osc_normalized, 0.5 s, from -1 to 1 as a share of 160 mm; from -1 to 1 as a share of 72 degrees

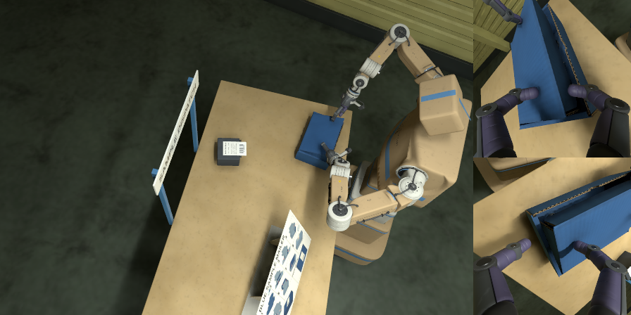R 368 -120 910, 11 38 -92, 32 86 40, 64, tips 0 -40 141, 0 40 141. L 350 78 905, 29 -68 -67, -81 20 -55, 40, tips 0 31 131, 0 -26 128. Base. Camera 479 1085 2525, 14 -43 -89, -91 -41 6

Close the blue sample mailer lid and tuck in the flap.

[-0.040, -0.003, -0.167, 0.000, 0.000, 0.000, -0.02, 0.000, 0.000, 0.000, 0.000, 0.000, 0.000, -0.098, -0.078, 0.121, -0.045, 0.027, -0.050, 0.29, 0.000, 0.024, 0.004, 0.000, -0.041, 0.013, 0.000, 0.000, 0.000]
